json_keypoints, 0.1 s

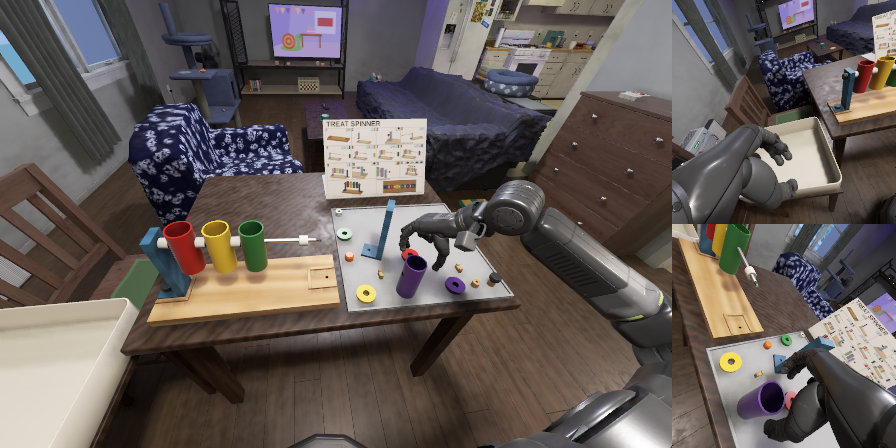R 387 -364 158, -1 0 -100, 94 35 -1, 68, tips 15 5 124, 24 88 125, 6 88 126, -10 40 66, -21 39 60. L 311 524 275, 0 -35 -94, -100 -1 0, 26, tips 15 -26 124, 24 -67 126, 6 -67 126, -10 -41 66, -21 -39 60. Base. Head -21 37. Camera 119 -31 580, 69 -29 -67, -36 -93 3
{"right": {"points": [388.0, -363.4, 277.8, 346.2, -378.8, 158.0, 428.4, -348.5, 157.5], "thumb": [14.8, 5.2, 124.4], "index": [23.8, 87.9, 125.3], "middle": [6.1, 87.8, 125.6], "ring": [-9.6, 40.4, 66.3], "little": [-21.0, 38.8, 59.7]}, "left": {"points": [310.8, 565.5, 387.8, 288.0, 523.7, 275.4, 333.8, 524.0, 275.3], "thumb": [14.9, -26.4, 124.4], "index": [23.9, -67.0, 125.6], "middle": [6.0, -67.4, 125.6], "ring": [-10.1, -40.6, 66.4], "little": [-21.1, -38.8, 59.9]}, "base": [0.0, 0.0, 0.000], "head": [-0.374, 0.641]}

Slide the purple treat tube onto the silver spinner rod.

{"right": {"points": [387.6, -361.9, 254.7, 345.7, -377.0, 134.9, 428.4, -347.4, 134.4], "thumb": [14.8, 5.0, 124.3], "index": [23.7, 88.1, 125.3], "middle": [6.1, 87.9, 125.7], "ring": [-9.7, 40.6, 65.5], "little": [-20.8, 38.8, 59.7]}, "left": {"points": [310.9, 565.6, 387.8, 287.9, 523.7, 275.3, 333.9, 524.1, 275.2], "thumb": [15.1, -26.6, 124.6], "index": [23.9, -66.8, 125.8], "middle": [6.0, -67.5, 125.6], "ring": [-10.2, -40.7, 65.8], "little": [-20.8, -38.7, 59.9]}}
